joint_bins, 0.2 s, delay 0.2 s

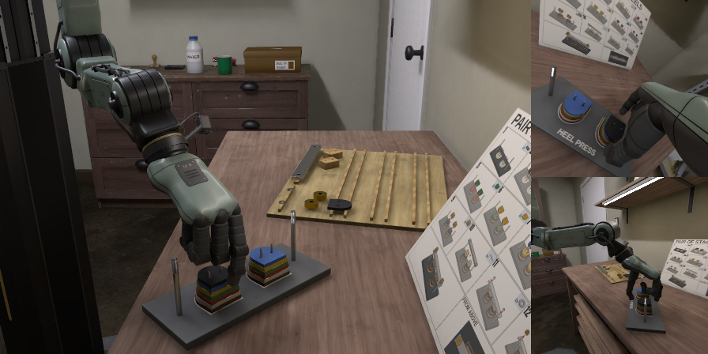R joints 44 1 94 8 -58 -14, 473 -313 72, 0 0 -100, 85 -52 0, 47, tips 20 10 148, 19 101 149, 8 52 88, -13 49 79. Torso joints 826. Base. Camera 737 -925 452, -27 90 -35, 96 28 -2

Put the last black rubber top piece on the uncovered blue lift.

128 128 139 131 117 124 110 128 128 128 128 128 128 128 128 128 128 128 128 128 128 128 128
